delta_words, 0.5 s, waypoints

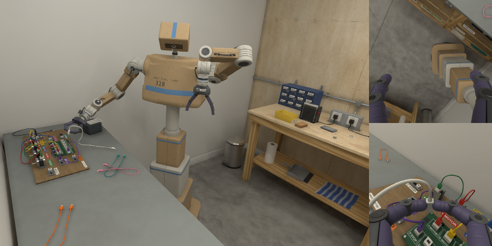R -680 659 1343, -27 28 -92, -95 -24 20, 6, tips 0 -13 130, 0 10 131. L 113 435 1249, 0 100 0, -96 0 29, 126, tips 0 75 146, 0 -74 147. Base. Camera 814, 2 38 92, 100 -6 0

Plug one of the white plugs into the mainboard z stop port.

R left 33 down 30 away 6 tipnear 6 cw 27 tipright 6 close 6t500517489i500475481 L right 0 tipaway 0
